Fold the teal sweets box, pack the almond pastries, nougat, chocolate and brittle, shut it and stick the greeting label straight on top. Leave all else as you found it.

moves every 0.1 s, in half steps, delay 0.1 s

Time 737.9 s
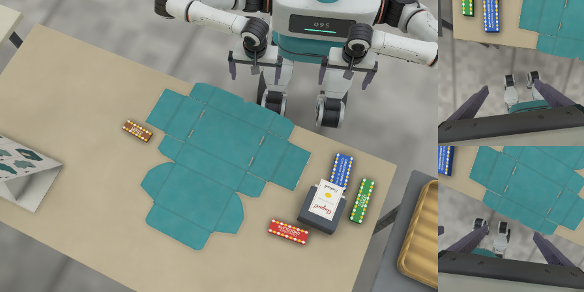C570 R502830429500600500402500517128e439776467 L573836424500600500401500517128e645781411

hold
R500496500 L500496500
R500488500e500488500 L500488500e500488500
R500476500e500474500 L500476500e500474500
R500464500e500464500 L500464500e500464500
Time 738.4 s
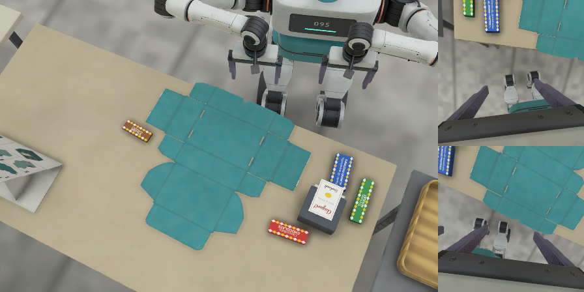C570 R502828428500600500402500517128e439775467 L573833424500600500401500517128e645780411

R500454500e500460500 L500454500e498458501
R500448500e502456499 L500448500e498456501
R500454500e500456500 L500454500e500456500
R500458500e500456500 L500458500e500456500
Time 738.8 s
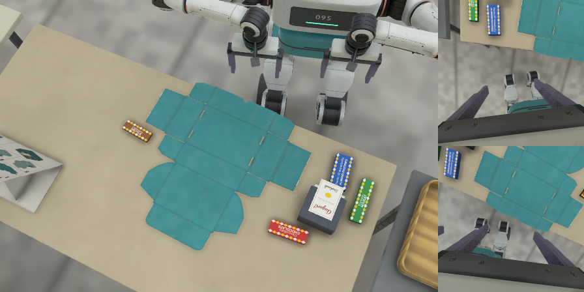C570 R502817429500600500402500517128e439766467 L573823424500600500401500517128e645771411

R500460500e500458500 L500460500e500458500
R500458500e500458500 L500460500e500460500
R500458500e500458500 L500458500e500458500
R500458500e500458500 L500458500e500458500
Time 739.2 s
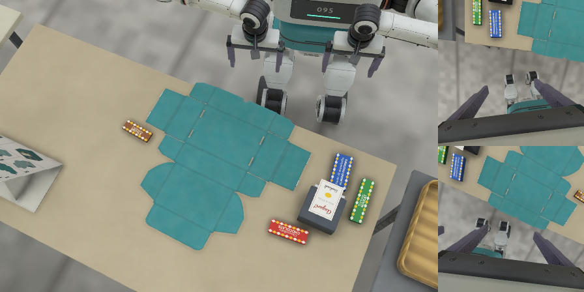C570 R502808429500600500402500518128e439756467 L573814424500600500401500517128e645762411

R500460500e500460500 L500460500e500460500
R500462500e500460500 L500462500e500462500
R500460500e500460500 L500460500e500460500
R500460500e500460500 L500460500e500460500
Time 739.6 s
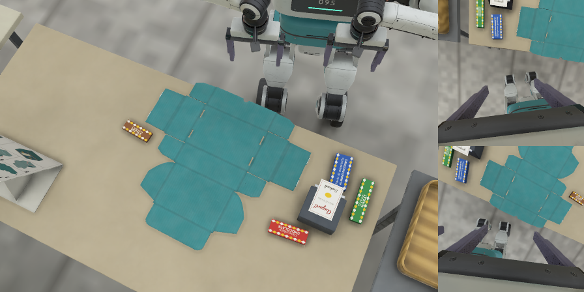C570 R502799429500600500402500518128e439747467 L573805424500600500401500517128e645752411

R500462500e500460500 L500462500e500460500
R500462500e500460500 L500462500e500460500
R500466500e500462500 L500466500e502462499
R500476500e497468499 L500476500e501468497
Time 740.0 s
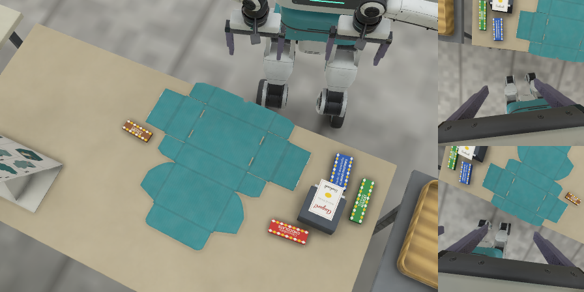C570 R502790429500600500402500517128e439738467 L572796424500600500401500517128e645743411

R500488500e497482499 L500488500
hold
hold
hold
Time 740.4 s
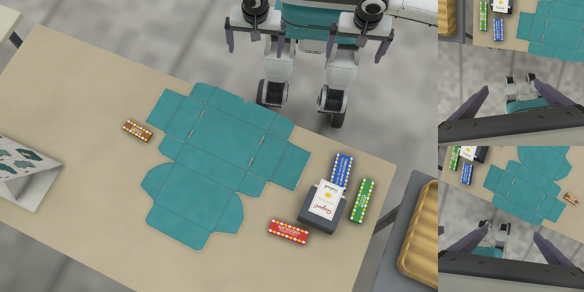C570 R502788429500600500402500517128e439734467 L573794424500600500401500517128e645739411

hold
hold
B502500494
B507500481
B514500464
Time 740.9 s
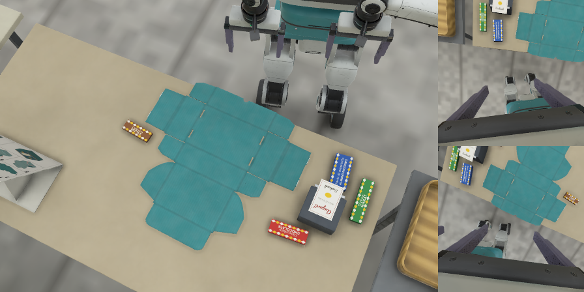C570 R501788429500600500402500519128e439734468 L572794424500600500402500518128e645739410

B520499450
R497502499 B523498440
L497500500 B525498434
B525499434
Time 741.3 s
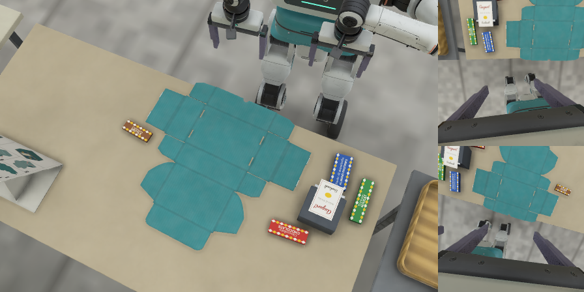C570 R488788431500600500406500534128e433734478 L557794414500600500406500534128e629739392

B523499439
R500498500 B520499448
B515499461
B508500477
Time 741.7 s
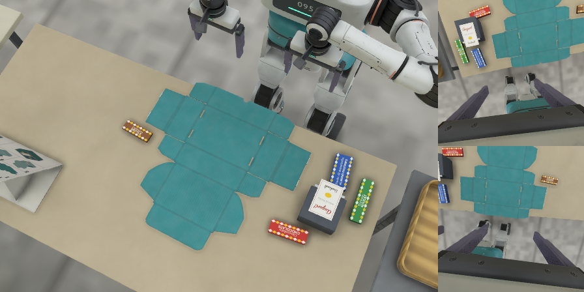C570 R474788436500600500414500550128e429734493 L539794407500600500413500550128e605739371

R503500500
L504498501
hold
R498500499 L500500500
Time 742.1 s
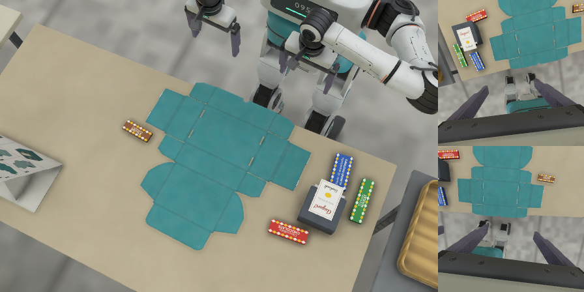C570 R473788437500600500415500552128e428734496 L537794407500600500415500552128e599739367

hold
hold
hold
R506508492500510490460 L493506505510492500460
R513518484502520478460 L484514513520480501460
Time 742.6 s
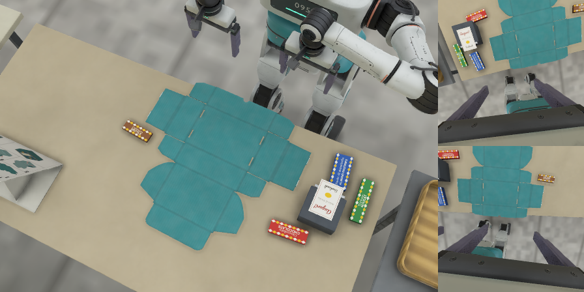C570 R473788437500600500415500552128e428734496 L537794407500600500415500552128e600739368

R521528471503536464460 L471524520534466499460
R528536459503552448500 L460530527550454499500
R529542446506566435460 L447534527562440499500
R523542434510576431470e479564529 L434536524568428496500e525574482
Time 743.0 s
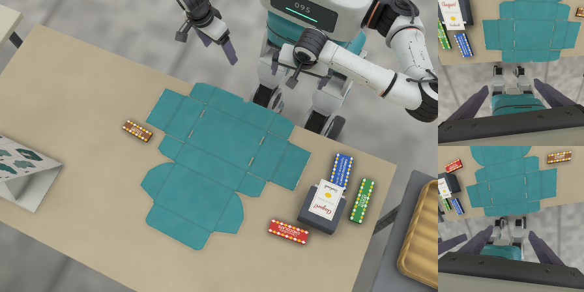C570 R477794431526596499434519573090e425742497 L531799411497597525405490528128e600747364

R511538424516582430500e483558530 L426534512570422490500e529574487
R496532419519586433500e486558530 L423530496570420487500e532574492
R479530415523588434500e490556528 L421530482568420486460e533574494
R467530414525588435500e493550528 L420530471568420483472e533570501
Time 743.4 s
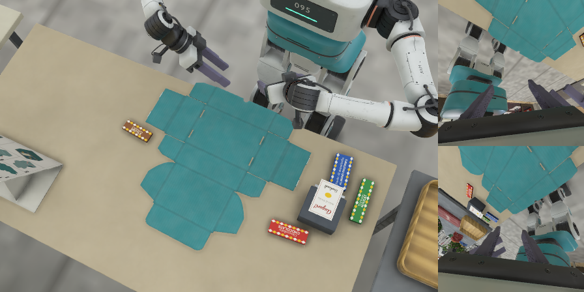C570 R480802415565573479502526597060e421755502 L515806414476573564406498467088e606764362

R456530412527586435500e495544522 L420530458569420479500e527566504
R446530412527586435500e497538516 L423530445569420476500e525560507
R434530410530586434500e498534509 L425532434569422476500e524554509
R430528412532584433500e498530499 L427532428570422474500e515548510
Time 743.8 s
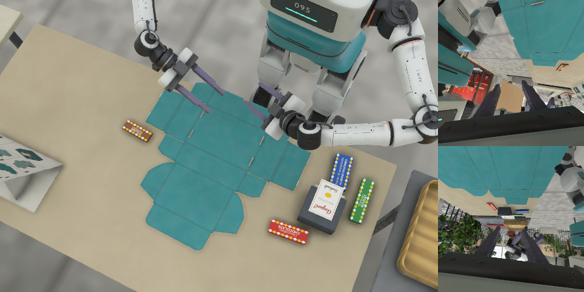C570 R470809395570546445566488575060e420765506 L498813405444543570443541429060e611778362

R427530412531582430500e499528489 L431532420573424474500e512544510
R425532415531580430500 L433530414574426475500e504538508
R425538421533580428500 L438532411576428477500e499532507
R426540427534580427500 L443532412576428477500e491524505
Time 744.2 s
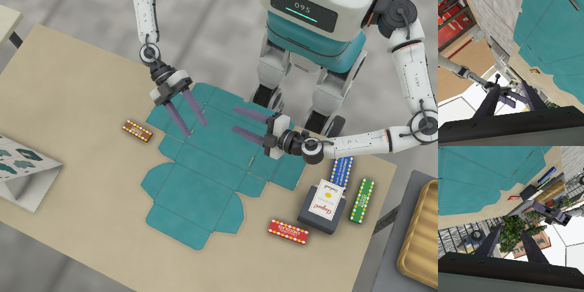C570 R454816376547531417575436518060e419771503 L483820388415524548494584446060e613788364

R428546436534578427500 L448532411577430475500
R432550444533578428500 L454534414579430476500
R436556458534580430500 L462538417580432478500
R439562474536580431500 L471540425580432478500
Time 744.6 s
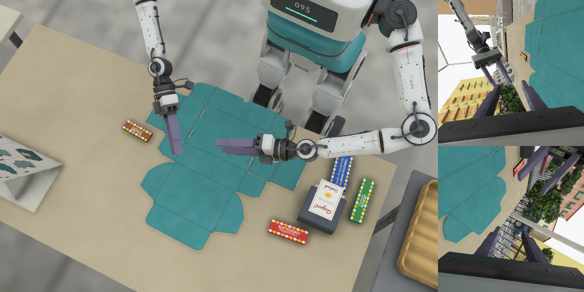C570 R438827362512538408524409466060e420774494 L472828368404524512525596509060e609791365

R441562490536582434500 L483546432578432474500
R445560507537582435500 L494550438577432472500
R450556526538584438500e514486445 L507554447575430471500
R456550541538586441500e515486450 L523556456574430470500
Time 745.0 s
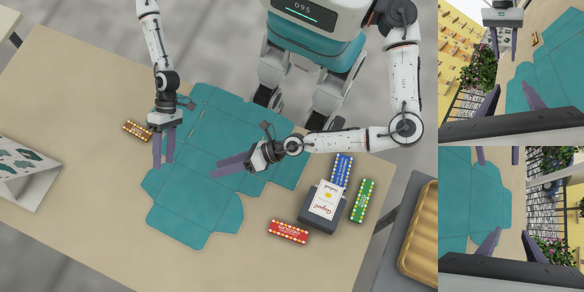C570 R425841360485563424451428450060e422774481 L468839352412544483518565573060e599786363

R465542559538588443500e514488457 L540552463571428467500
R474530569539588446500 L552546470567426465500
R487518580540584448500 L565536483564424462500
R501506581540580448500 L578524494563422461500e458474504
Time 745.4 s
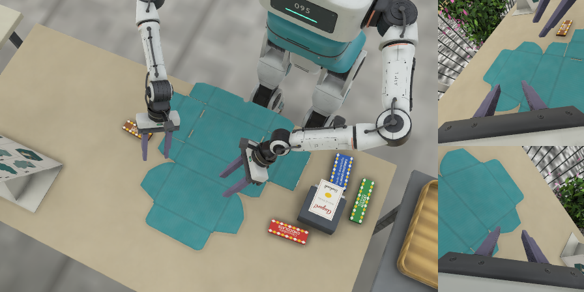C570 R417850372479589459405472487060e425772472 L476850343439575473478517596060e589780362

R513496573537570455500 L583506506558424460500e465470505
R519494559530556463500 L583490516553428460500
R514514540521538474500 L570482521543438466500
R509538523513522484500 L554486523534452471500
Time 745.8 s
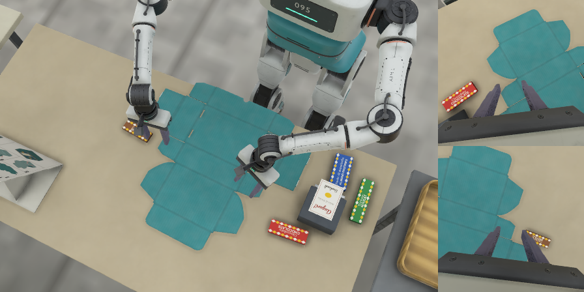C570 R419850388500600491407503536060e427771468 L493852344477597488429492570060e582774363

R504546511507510495500 L535510518524468481500
R500540503 L521534509512482489500
R500524500500500500500 L510544503
L503538500501498498500
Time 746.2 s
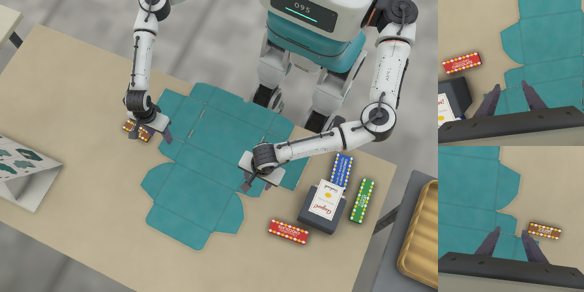C570 R420858391506600497412507546060e428776465 L502854348493600503412493546060e578775364

L498522499
hold
L500500500
hold
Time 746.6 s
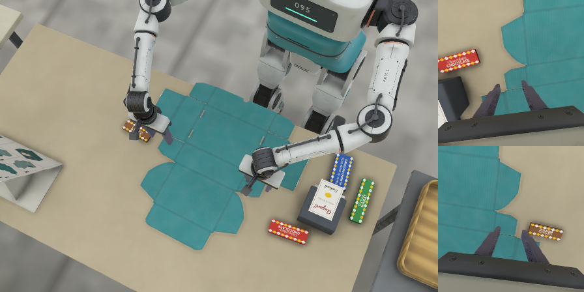C570 R420859391506600497412507546060e428776465 L502859348494600503411493545060e577778365

R500502500 L500502500
R502516501 L502516501
R503534503 L503532503
R503550505 L505548504500502500500e497518503
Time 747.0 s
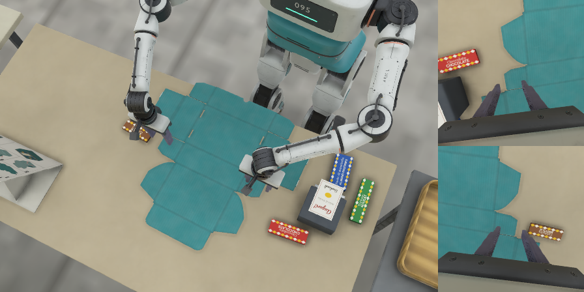C570 R420861391506600497412507546060e429777465 L502861348494600503411493546060e578779365

R505556507 L503556505e496522505
R503550505 L500550503e495524506
R500536500 L502538501e496518505
R500518500 L500518500
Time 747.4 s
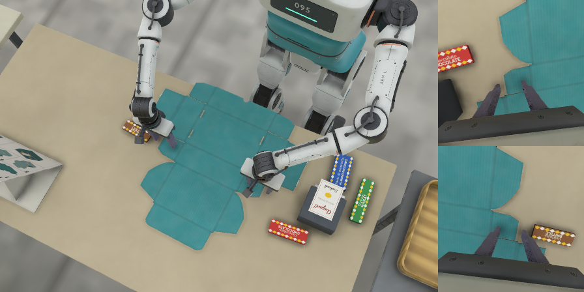C570 R421872392506600497411507546060e430782465 L503872349494600503412493546060e576784366

hold
hold
R500508500 L502508501
R503506500 L500506503
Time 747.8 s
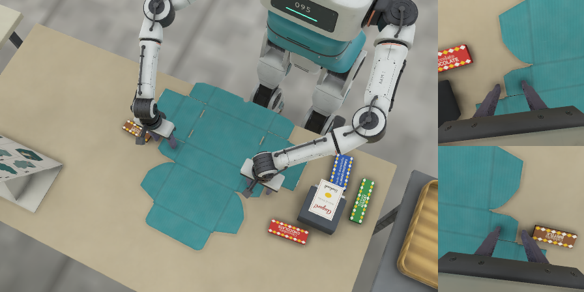C570 R421873392505600497411506546060e430783464 L503873349494600503412494546060e576784366

R511506496 L492506506
R520506491 L483504512
R529504487e504496488 L475504515
R530504486 L475504515
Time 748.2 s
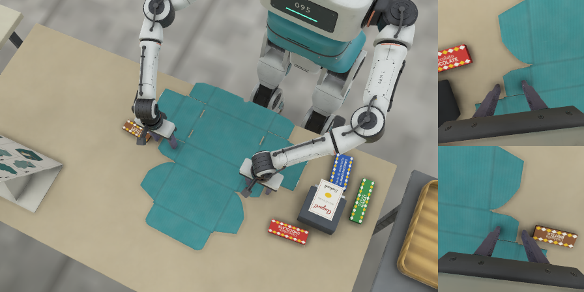C570 R422873392504600497412505546061e430783464 L502873350495600502412495546060e574785367

R522504489 L480504512
R512502494 L487502510
R512494494 L488494508
R512484494 L487482510
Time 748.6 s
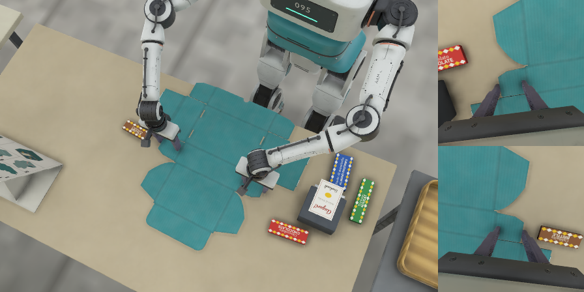C570 R425873390504600497411505546061e431782463 L500873351496600502411496546061e572785368

R515468491 L484466510502500507500
R522456489498500493500 L480456512504500508500
R532446482494500488500 L468446518506502512500
R546444475491500482474 L454442525509502518473
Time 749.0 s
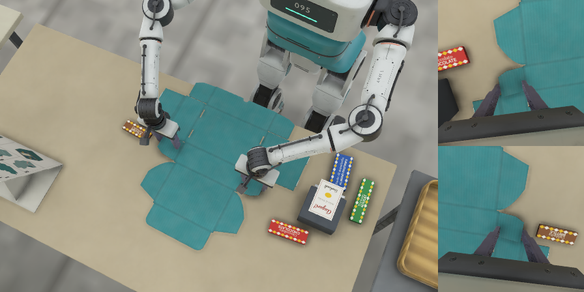C570 R425867390505600497412506547061e430779464 L499867351495600503411494546061e573782367

R563448467484498472500 L438446535516500528500
R576460461480498461500 L426460540521500538500e522508495
R589496454479498457500 L417494545523502542500e518528500
R578532458482498462500 L418530544521502538500e502550507
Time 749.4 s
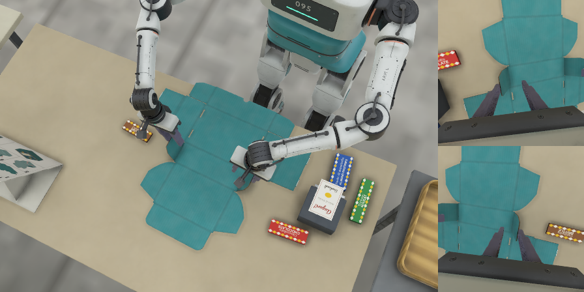C570 R436853385522597488414525545035e428777466 L489853356478597510414476544055e576779365

R559558468487500474500 L438558535515500525500e490556512
R547556474491500482500 L450558526509500518500
R530542486493500489500 L472544516504500511500
R518536491 L485536509502500507500
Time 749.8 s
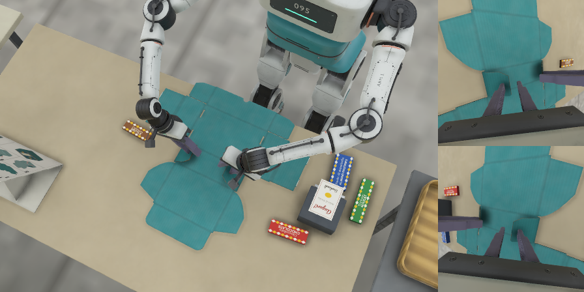C570 R449862377541589479421546541035e431786464 L474862364460589521421455541034e573789368

R507522495 L492520504
R501504498 L499504502
R493486505e493486502 L507488495
R484474510502500504525 L516474490498500496526
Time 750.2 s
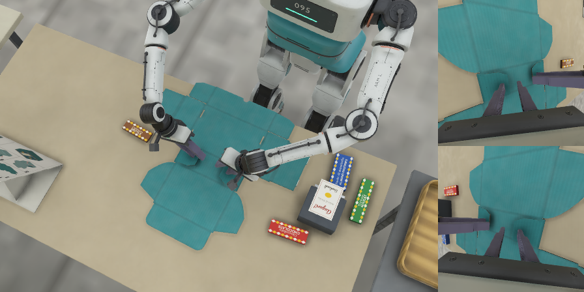C570 R452867376543588478422548541035e432790463 L473867365457588522422452541034e572793370

R466458516506500512500 L534456481494500488500
R451444525509500518500 L550444476491500482500
R443444536516500528500 L563446474486500470500
R440456549521500538500 L572456478480500461500
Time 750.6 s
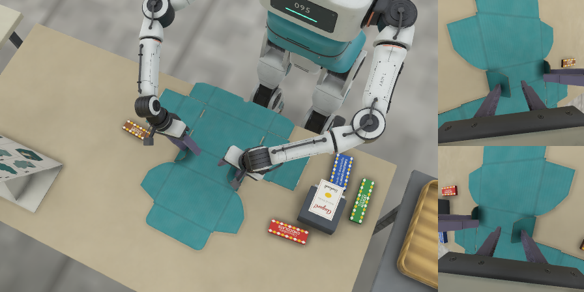C570 R445858380535592481419540542060e429782466 L479858362464591518419460542060e576786366

R453470567519500534500e482450532 L581470499482500465500e510444490
R469486588512500523500e473462558 L591486525489500476500e544458484
R491502603509500515500 L592502555493500484500
R510516611506500508500 L590516576496500489500
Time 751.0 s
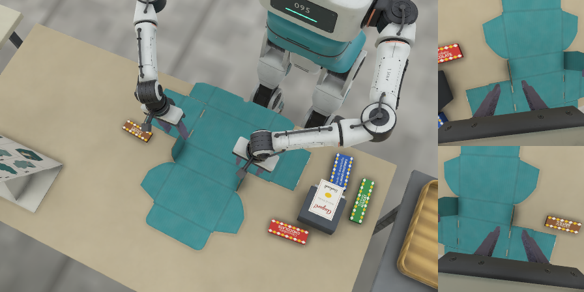C570 R435851394513599493412515546060e425772473 L497851361486599506412485546060e580774364

R523526611505500504500 L582526590498500493500
R532534609503498503500 L575532598499502494500e542508496
R536536604503498503500 L571536599e530508498
R536534602 L569536595501500496500
